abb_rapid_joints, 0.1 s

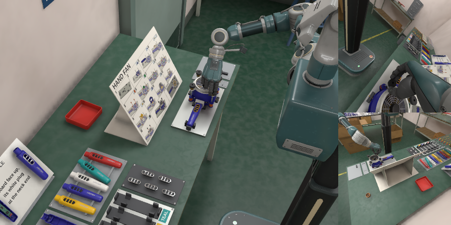R joints 45 81 -68 101 118 -66 -91, 376 -315 856, -1 -1 -100, -11 99 -1, 21, tips 15 29 125, 24 64 126, 7 65 126, -10 40 66, -22 39 59. Torso joints 712. Base. Camera 181 906 1963, 21 -66 -72, -94 -35 5
MoveAbsJ [45.4,81.0,-67.9,100.8,118.3,-65.7,-91.0], vmax, fine, tool0;
g_MoveTo 20.6;
Set_thumb [14.9,29.1,125.5];
Set_index [24.1,64.5,125.9];
Set_middle [6.6,64.8,126.1];
Set_ring [-9.9,40.3,65.9];
Set_little [-21.6,38.8,59.4];
Set_torso [712.3];
Set_base [0.0,0.0,0.0];

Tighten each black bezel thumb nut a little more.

MoveAbsJ [45.3,80.9,-68.0,100.5,118.4,-65.7,-91.3], vmax, fine, tool0;
g_MoveTo 2.9;
Set_thumb [16.9,48.2,119.4];
Set_index [22.1,55.4,122.8];
Set_middle [5.6,54.7,122.0];
Set_ring [-9.9,40.3,62.9];
Set_little [-20.6,38.8,56.4];
Set_base [0.2,0.2,0.0];
